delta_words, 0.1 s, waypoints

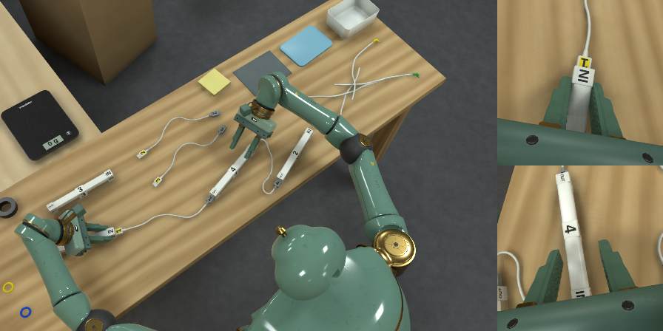R 52 1350 760, -41 72 -57, -82 -1 58, 42. L -317 1389 505, 64 73 24, 35 0 -94, 22. Camera 1414, 5 88 46, 100 -6 0

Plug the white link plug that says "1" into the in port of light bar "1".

R right 35 up 2 away 25 ccw 4 tipright 1 L down 1 tipaway 0 close 21
